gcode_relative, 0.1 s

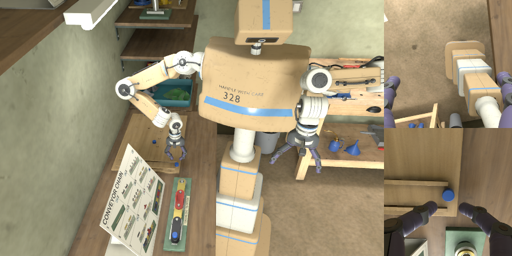R 78 -326 70, 0 0 -100, -21 98 0, 28, tips 0 -22 146, 0 22 147. L 357 200 444, 0 0 -100, 0 -100 0, 126, tips 0 75 146, 0 -74 147. Base. Camera 1121 74 1160, -75 -23 -63, -28 96 0

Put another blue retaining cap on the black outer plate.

T1 G91 G1 X-0.2 Y0.2 Z-3.0 A0.0 B0.0 C0.0 S28.3
